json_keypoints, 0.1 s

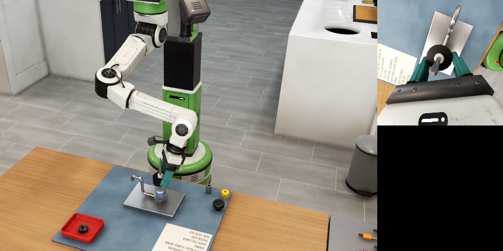R 811 243 131, 17 -29 -94, -86 -51 0, 57. Base. Camera 1951 705 1078, -82 -27 -51, -32 95 2
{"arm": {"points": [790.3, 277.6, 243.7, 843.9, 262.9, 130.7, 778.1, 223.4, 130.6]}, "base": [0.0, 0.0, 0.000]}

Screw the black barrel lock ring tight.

{"arm": {"points": [813.4, 284.4, 243.3, 848.7, 245.7, 130.2, 781.5, 242.8, 130.2]}}
